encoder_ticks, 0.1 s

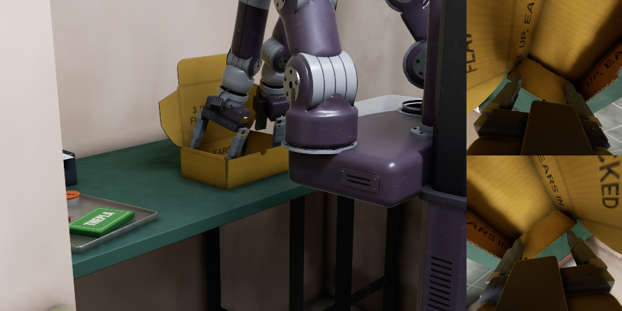R joints -23 20 26 109 -53 22 4, 440 -103 77, 30 -20 -93, 87 -34 35, 90. L joints -24 22 24 109 -50 22 -6, 438 90 71, 28 18 -94, -92 -21 -32, 90. Torso joints 656. Base. Camera -617 1068 443, 69 -68 -26, -71 -71 -1
1790,2274,2339,3289,1440,2296,2098,90,1776,2295,2325,3284,1476,2293,1983,90,656,0,0,2048

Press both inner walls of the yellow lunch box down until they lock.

1804,2299,2304,3306,1455,2281,1971,90,1785,2309,2320,3284,1492,2290,1964,90,655,0,0,2048
